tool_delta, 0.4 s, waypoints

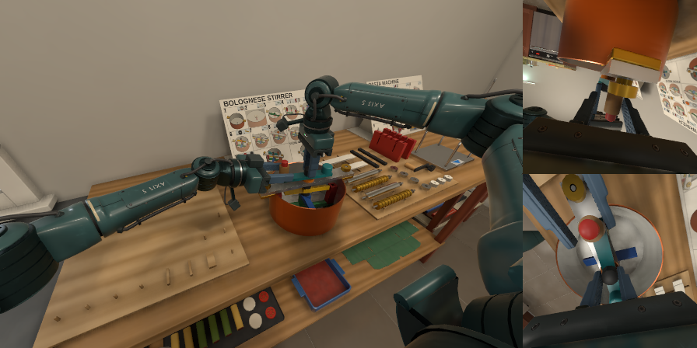R 135 324 465, 0 100 -1, -19 1 98, 26. L 60 314 440, 89 25 39, -40 -1 92, 44. Base. Head -24 36. Camera 478, 0 59 81, 100 0 0

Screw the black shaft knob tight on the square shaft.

R500500500500500500491 L498501467 B500500500 E499500
